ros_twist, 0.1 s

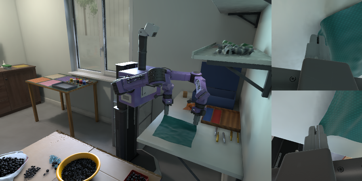R 259 60 67, 6 -5 -100, 73 -67 8, 2. L 484 90 57, -5 -7 -100, -36 -93 9, 2. Base. Camera 843 -967 651, -62 71 -33, 75 67 2

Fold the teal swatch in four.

right_twist: {linear: {x: 0.027, y: -0.108, z: 0.090}, angular: {x: 0.02, y: 0.16, z: -0.56}}
right_gripper: {position: 0.005}
left_twist: {linear: {x: 0.025, y: -0.102, z: 0.084}, angular: {x: 0.05, y: 0.02, z: 0.56}}
left_gripper: {position: 0.005}
cmd_vel: {linear: {x: 0.000, y: 0.000}, angular: {z: 0.00}}
